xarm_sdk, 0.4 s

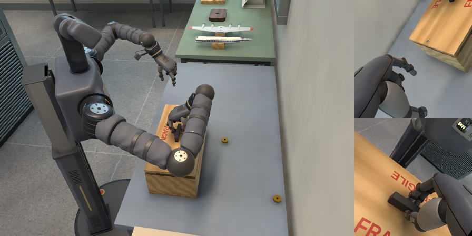R 368 -184 175, -6 0 -100, -89 44 5, 9, tips 15 35 124, 23 59 126, 5 59 125, -9 40 59, -20 38 54. L 427 140 213, 6 4 -100, -59 81 0, 41, tips 14 -7 124, 24 -86 125, 5 -40 64, -10 -40 66, -22 -39 60. Base. Camera 135 -1081 1054, 19 73 -66, 95 -31 -7
right.set_servo_cartesian([367.8, -183.9, 174.7, 177.0, -1.2, -116.4])
right.set_gripper_position(83)
right.move_thumb(15.1, 34.8, 123.5)
right.move_index(22.7, 59.2, 125.8)
right.move_middle(4.9, 59.0, 124.7)
right.move_ring(-9.4, 40.4, 58.6)
right.move_little(-20.2, 38.2, 53.9)
left.set_servo_cartesian([427.5, 140.0, 213.1, -179.8, 4.4, -144.1])
left.set_gripper_position(359)
left.move_thumb(14.0, -7.2, 124.3)
left.move_index(23.7, -85.7, 125.4)
left.move_middle(5.3, -39.7, 63.9)
left.move_ring(-10.1, -40.3, 65.8)
left.move_little(-21.5, -39.0, 59.9)
base.move(0.0, 0.0, 0.0)

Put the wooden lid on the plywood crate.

right.set_servo_cartesian([367.4, -183.8, 166.3, 177.1, -1.2, -116.3])
right.set_gripper_position(0)
right.move_thumb(21.4, 75.1, 99.9)
right.move_index(19.2, 35.7, 115.2)
right.move_middle(4.5, 40.3, 113.9)
right.move_ring(-9.8, 39.9, 58.5)
right.move_little(-19.6, 38.1, 54.0)
left.set_servo_cartesian([426.9, 140.2, 213.2, -179.8, 4.4, -144.1])
left.set_gripper_position(355)
left.move_thumb(13.8, -7.8, 124.3)
left.move_index(23.6, -85.5, 125.4)
left.move_middle(5.3, -39.4, 64.3)
left.move_ring(-10.1, -40.3, 65.6)
left.move_little(-21.4, -39.0, 60.2)
